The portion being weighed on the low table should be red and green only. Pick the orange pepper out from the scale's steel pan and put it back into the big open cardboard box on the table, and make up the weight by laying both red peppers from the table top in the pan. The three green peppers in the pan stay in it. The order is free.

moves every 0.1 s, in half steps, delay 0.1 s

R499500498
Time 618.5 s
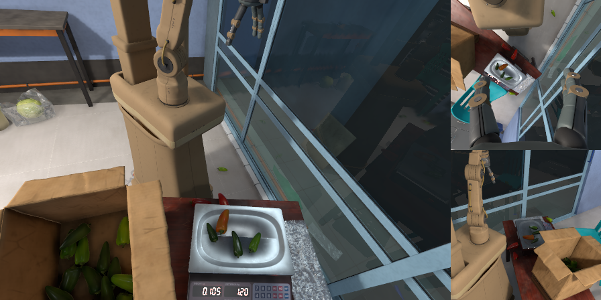C547 R521549401500600500568500574106t500437622i510562623m490562623e478522412

R499504496
R501516496e500516500
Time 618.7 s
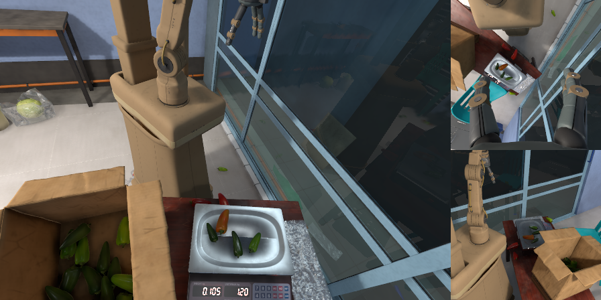C547 R521549401500600500568500574106t500437622i510562623m490562623e478522412

R501530497e504534499
R499544498e498542501
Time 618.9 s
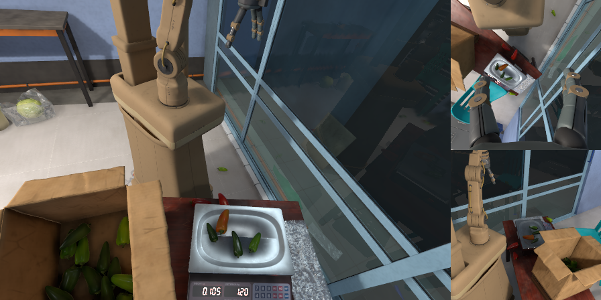C547 R521551401500600500568500574106t500437622i510562623m490562623e478523412

R499554496e491540503
R499548496e494540502
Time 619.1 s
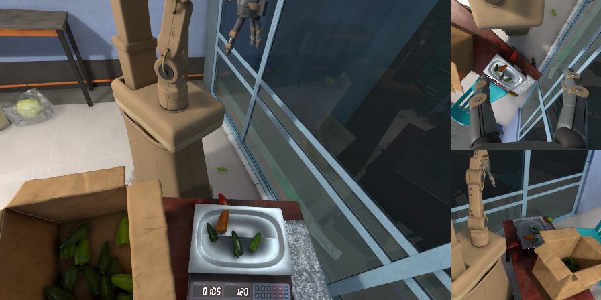C547 R521557401500600500568500574106t500437622i510562623m490562623e478528412

R499542498e498540501
R501540497e500540500
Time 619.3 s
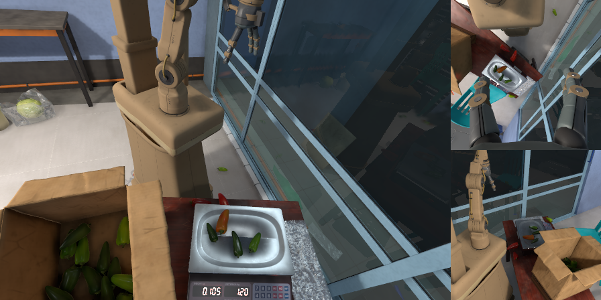C547 R521562401500600500568500574106t500437622i510562623m490562623e477532413

R501540497e500540500
R499538496e500540500
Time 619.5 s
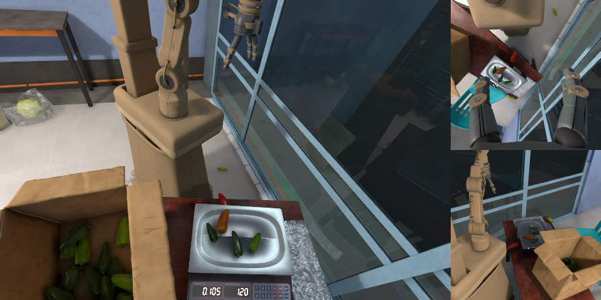C547 R521566401500600500568500574106t500437622i510562623m490562623e477537413

R499540496e500540500
R499538498e502540499
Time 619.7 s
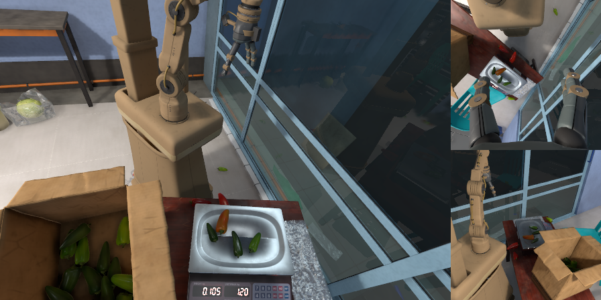C547 R521571401500600500568500574106t500437622i510562623m490562623e477541413

R499528498e509542497
R499514498e509528497
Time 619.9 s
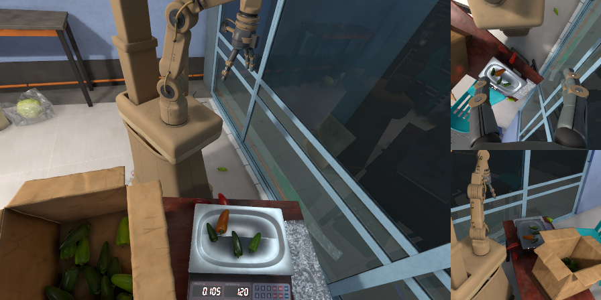C547 R521575401500600500568500574106t500437622i510562623m490562623e477546413

hold
hold
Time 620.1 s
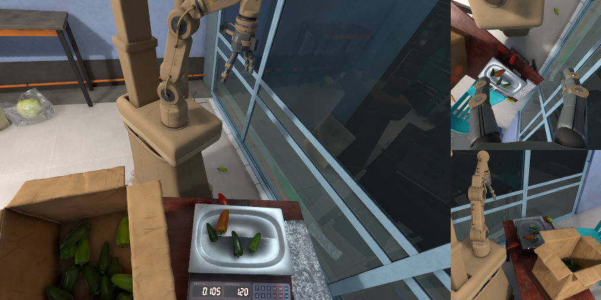C547 R521576401500600500568500574106t500437622i510562623m490562623e478549412

hold
hold
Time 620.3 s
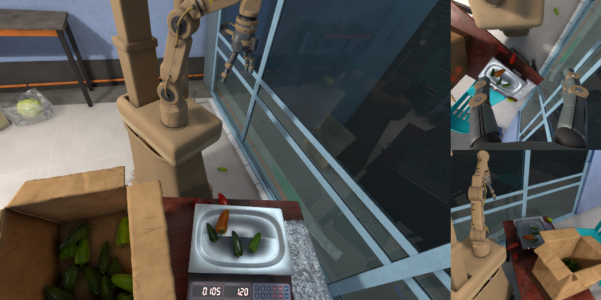C547 R521576401500600500568500574106t500437622i510562623m490562623e478549412

R500514483500504500500t500501500i500499500m500499500
R501530468500510500500t500507500i500493500m500493500
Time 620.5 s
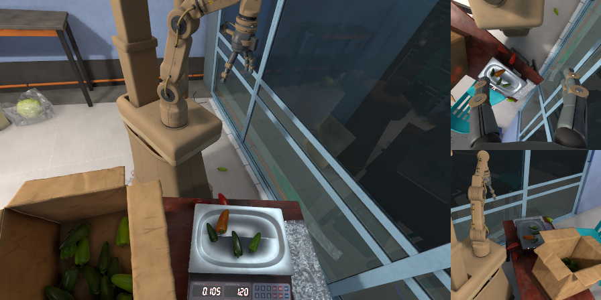C547 R521576401500600500568500573106t500437622i510562623m490562623e478549412

R502548453500518500500t500512500i500488500m500488500
R501564438500524500500t500511500i500489500m500489500
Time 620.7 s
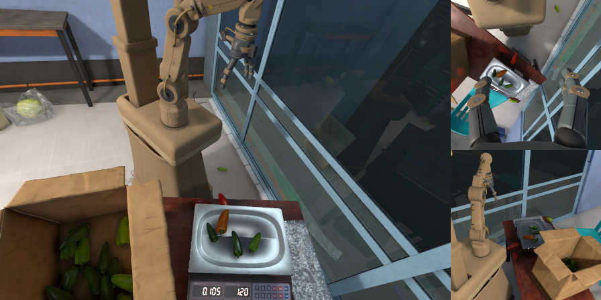C547 R521580397500600500572500570102t500441623i510558624m490558624e477549412

R502574429500528500500t500509499i500490499m500490499
R503578425499530498500t500507499i500490499m500490499
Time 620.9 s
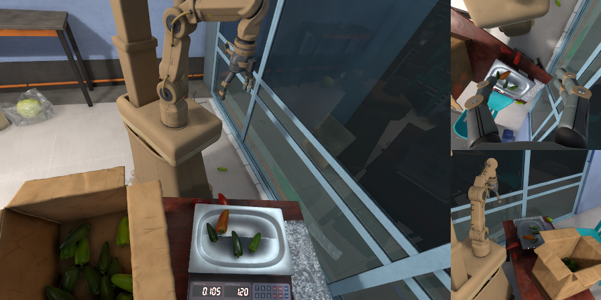C547 R521588390499600501578500562087t500449623i510550624m490550624e476549411

R503580425499530498500t500506500i500489500m500489500
R501578425497530499500t500506500i500488500m500488500
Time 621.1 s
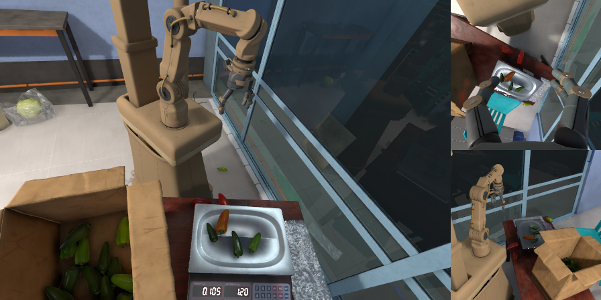C547 R521597381500600501585499553076t500453622i510544623m490544623e477549410

R501578425498528501500t500506500i500495500m500495500
R502580423498528501500t500507500i500495500m500495500
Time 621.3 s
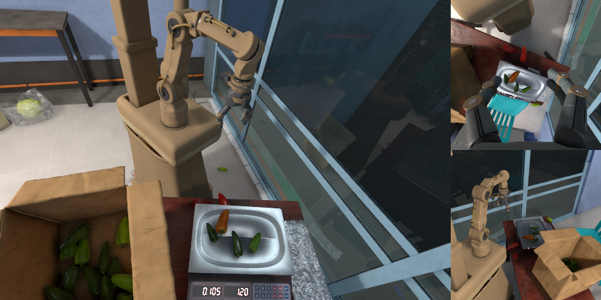C547 R522606374500600501590499543067t500456622i510537623m490537623e479550407

R502580423497530499500t500508500
R503578425497530499500t500499500i500496500m500496500
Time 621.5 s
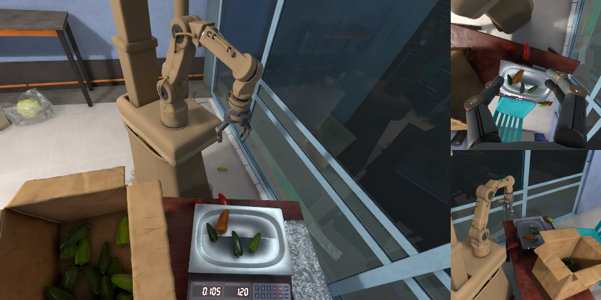C547 R522615365500600501595500532061t500460622i510536623m490536623e482552402

R501578425498528501500t500498500i500499500m500499500
R500578423498528501500t500502500
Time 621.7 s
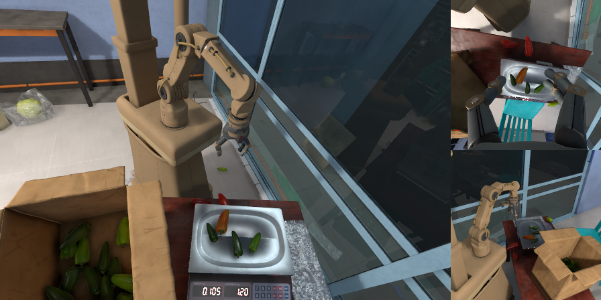C547 R522623357500600501598499521058t500461622i510534623m490534623e486554396

R502578423497528499500t500505500
R502580423497528499500
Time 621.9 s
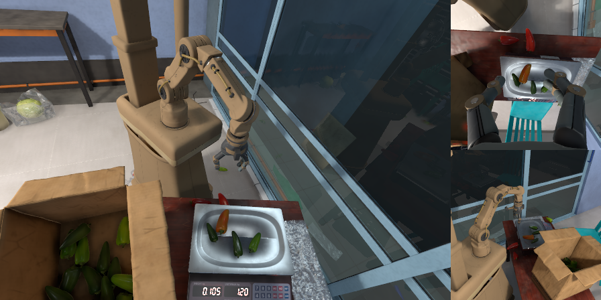C547 R522632349500600501599500510058t500462622i510534623m490534623e489559390

R500580423498530501500i500497500m500497500
R501578425498530501500i500499500m500499500
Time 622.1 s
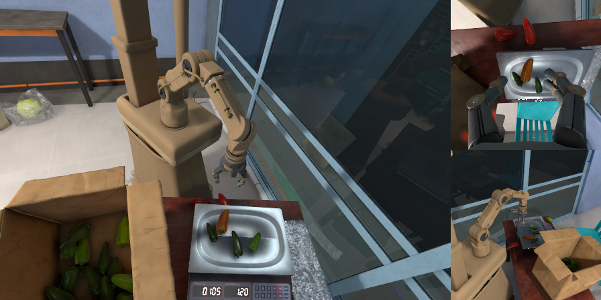C547 R523641341500600501600500499055t500464622i510534623m490534623e492565383

R502574427496526499500i500501500m500501500
R502568434496524499500i500501500m500501500
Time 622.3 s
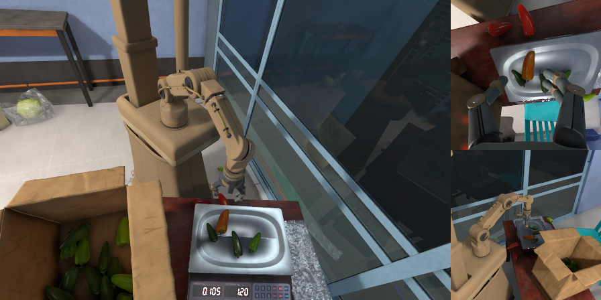C547 R523650333500600501599500488053t500465622i510533623m490533623e494573376

R501554449498518501500
R502536465498512501500
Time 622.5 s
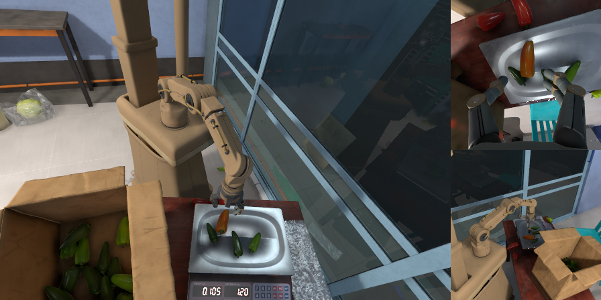C547 R523657326500600500598500479054t500465622i510533623m490533623e495582371

R502516482497506499500
R500504494
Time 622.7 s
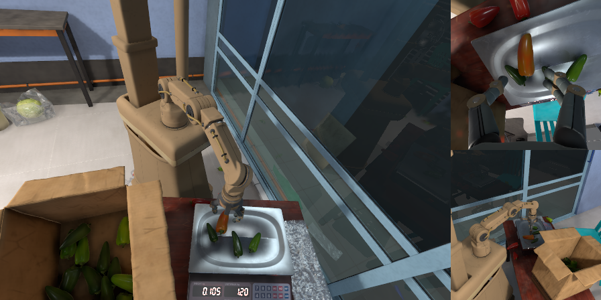C547 R523660324500600500597500476054t500465622i510533623m490533623e496590368

hold
R499500498500500500500
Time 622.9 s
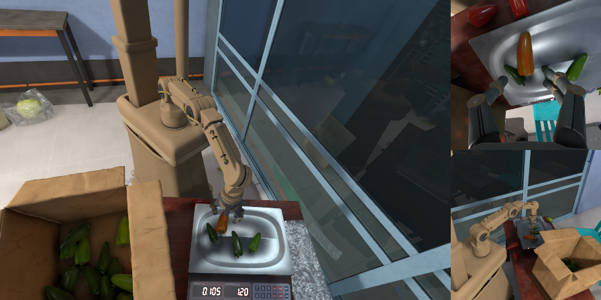C547 R523660323501600500597499475054t500465622i510533623m490533623e496590368

hold
hold
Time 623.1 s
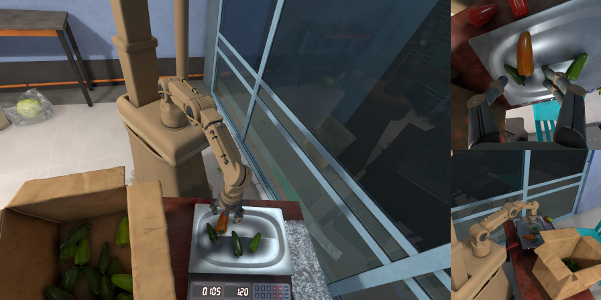C547 R523660323501600500597499475054t500465622i510533623m490533623e496590368

R501520502t500499500i500501500m500501500
R502540506501502502500
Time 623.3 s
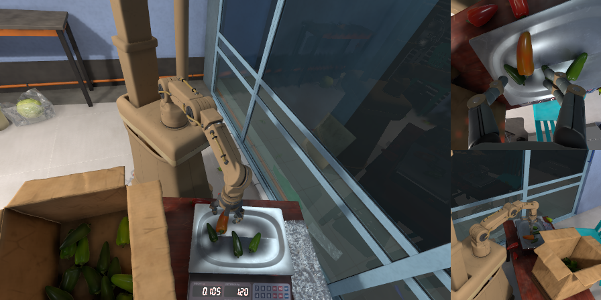C547 R523660323501600500597499475054t500465622i510533623m490533623e496590368

R500554506
R499560504502502499500i500501500m500501500
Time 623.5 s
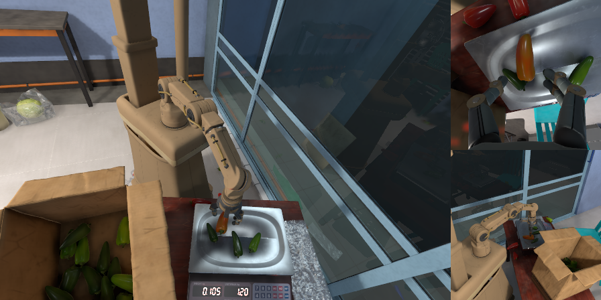C547 R523666324500600500597500474055t500464622i510534623m490534623e497592367

R501554502
R500542500t500503500i500497500m500497500
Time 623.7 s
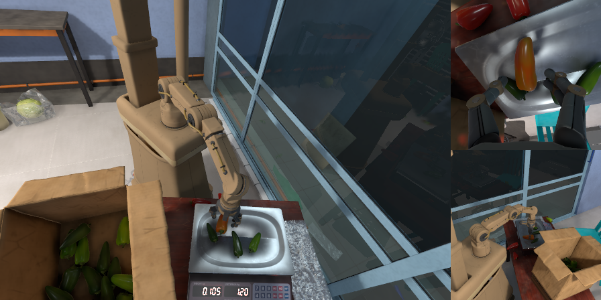C547 R523673325500600501597500474055t500464622i510534623m490534623e497596367

R500524500t500505500i500495500m500495500
R499512498t500505500
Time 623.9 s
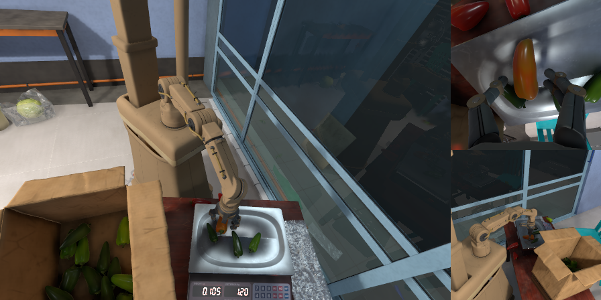C547 R523677325500600501596500474053t500466622i510533623m490533623e497600366

R499506498t500505500i500495500m500495500
R499504498t500505500i500495500m500495500
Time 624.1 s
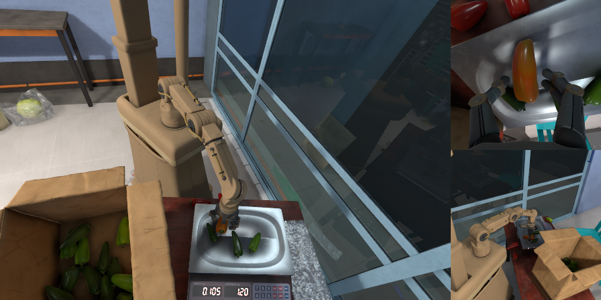C547 R523678325500600501596500474047t500469622i510530623m490530623e497601366

R500504500t500505500i500495500m500495500
R500504500t500505500i500495500m500495500
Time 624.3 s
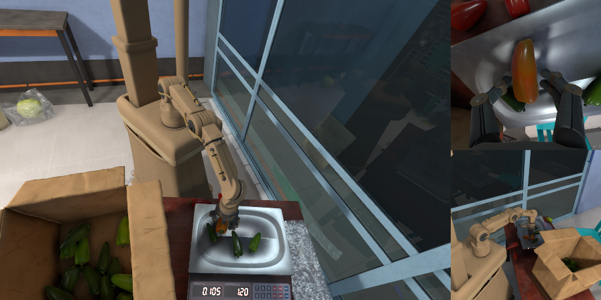C547 R524678325500600501596500474041t500472622i510527623m490527623e497601366

R499504498t500505500i500495500m500495500
R497504499t500506500i500495500m500495500
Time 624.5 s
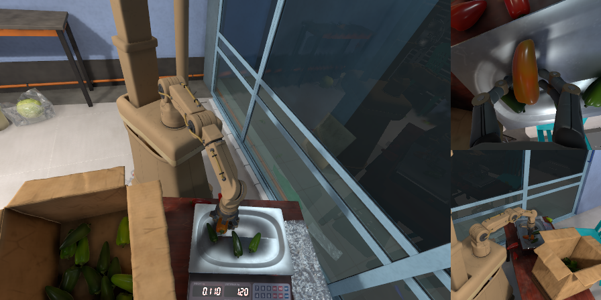C547 R524678325500600501597500474036t500474622i510525623m490525623e497602366

Rt500500499i500495500m500499500
Rt500503499i500498499m500498499
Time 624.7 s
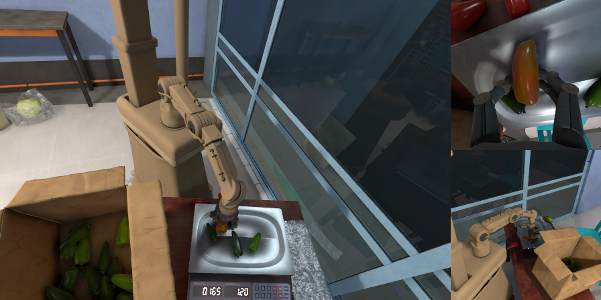C547 R523679325500600501597500474033t500476623i510523623m490524624e497602366

Rt500507498i500496499m500495499
Rt500511497i500494498m500493498
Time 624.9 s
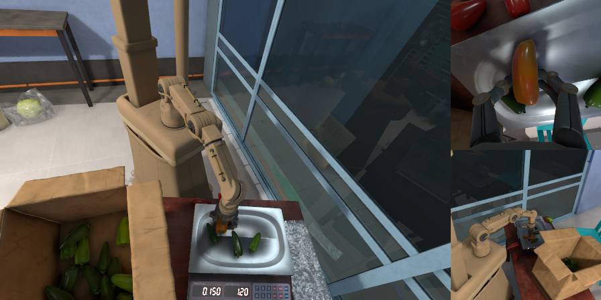C547 R523679325500600501597500474034t500475622i510523623m490523623e497602366

Ri500493498
Ri500492498m500492498
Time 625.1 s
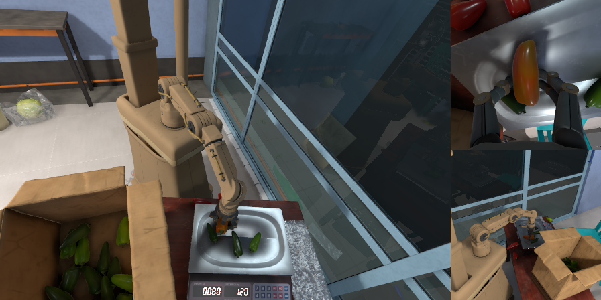C547 R523679325500600501597500474031t500477622i510523623m490523623e497602366

R500496500t500509498
R499482498500502500500
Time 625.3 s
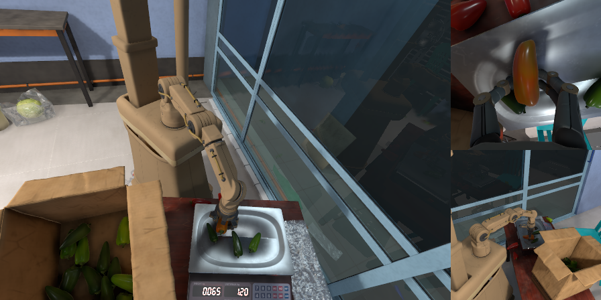C547 R523679325500600501597500474031t500477622i510522623m490523623e497602366

R496462495498504501500
R491436493497510499500
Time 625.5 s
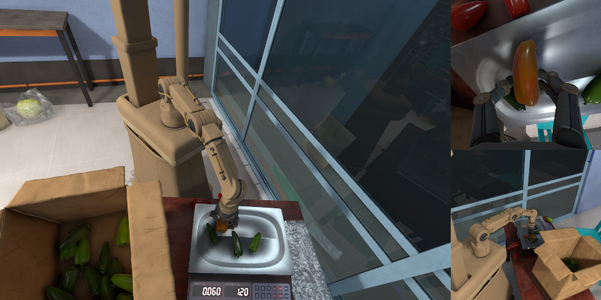C547 R523676324500600500596500473031t500477622i510522623m490523623e497600366

R483414489497516497500
R477404483497522497500
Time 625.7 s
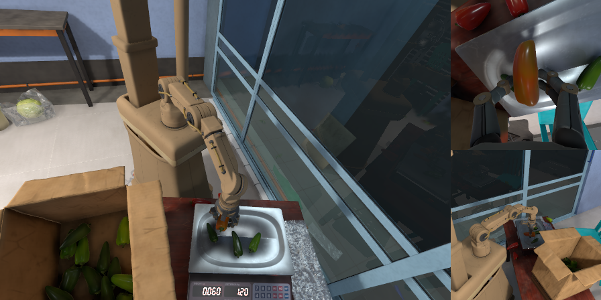C547 R522668323501600499595499468031t500477622i510522623m490523623e496595367

R471402478494528496500
R466402476494534496500
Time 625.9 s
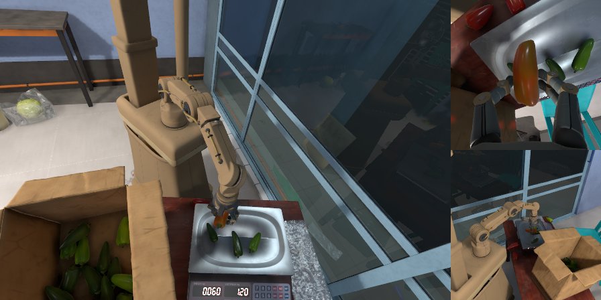C547 R519657321502600497591497460031t500477622i510522623m490523623e494587368

R461404474494538496500
R456408471492542494500
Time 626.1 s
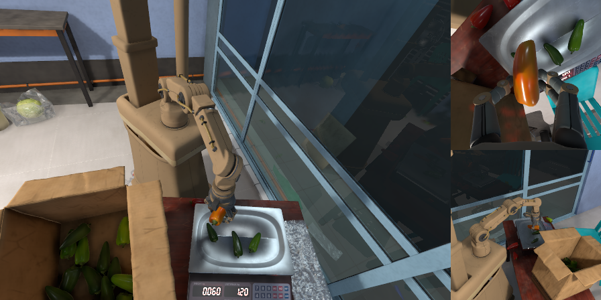C547 R516646319504600494585494448031t500477622i510522623m490522623e491581369

R453412470492546494500
R447420470494548494500
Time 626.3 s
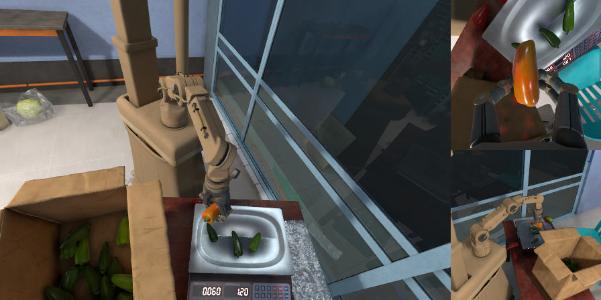C547 R510636315505599490575490434031t500477622i510522623m490522623e488577370

R442426470493548492500
R439434471491548493500
